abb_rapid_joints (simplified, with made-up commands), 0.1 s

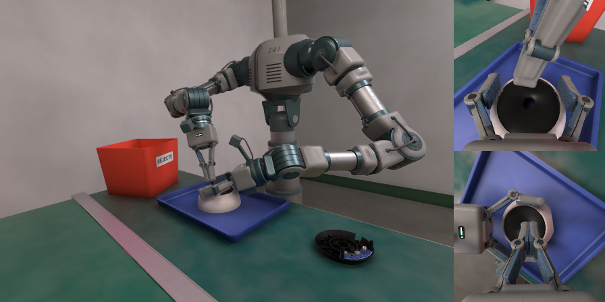R joints 72 4 -83 86 -114 70 37, 465 163 79, 10 39 -92, 69 -69 -21, 0. L joints 0 38 -16 112 -98 36 -51, 467 155 48, 58 -75 -33, -79 -61 -1, 86. Torso joints 322. Camera 768 681 264, -56 -80 -19, -81 58 -6
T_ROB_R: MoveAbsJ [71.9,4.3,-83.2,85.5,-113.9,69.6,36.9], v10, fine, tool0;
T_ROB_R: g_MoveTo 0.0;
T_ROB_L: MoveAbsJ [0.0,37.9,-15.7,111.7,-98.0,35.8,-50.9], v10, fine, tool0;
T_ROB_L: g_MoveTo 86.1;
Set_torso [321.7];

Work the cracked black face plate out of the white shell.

T_ROB_R: MoveAbsJ [71.9,2.6,-82.6,83.6,-114.7,72.8,47.1], v80, fine, tool0;
T_ROB_R: g_MoveTo 1.2;
T_ROB_L: MoveAbsJ [-0.8,38.4,-15.1,110.7,-95.8,35.9,-53.4], v80, fine, tool0;
T_ROB_L: g_MoveTo 78.0;
